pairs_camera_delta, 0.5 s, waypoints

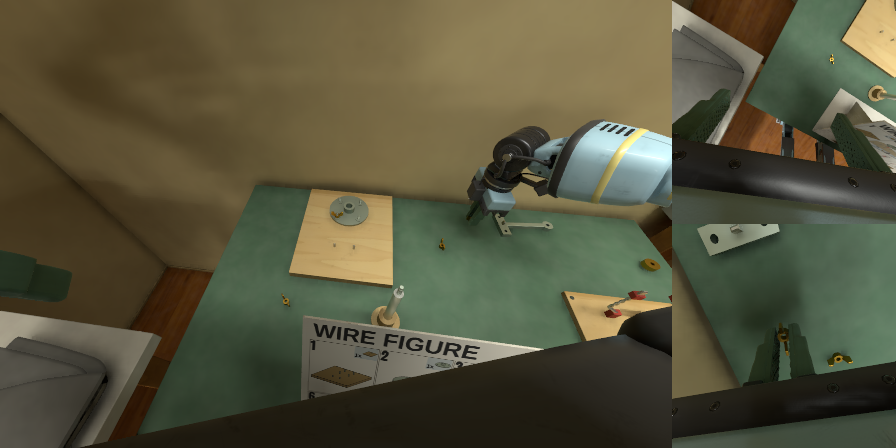R 351 -15 641, 0 61 79, -9 79 -61, 12. L -249 47 156, -5 40 91, 98 -13 11, 110. Base. Head -10 52. Camera 533, 0 -62 -79

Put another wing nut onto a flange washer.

R: position x=-197 y=-32 z=-20 rotation rx=-0.3 ry=-11.9 rz=-15.1 grip=-12 | L: position x=+0 y=+0 z=+0
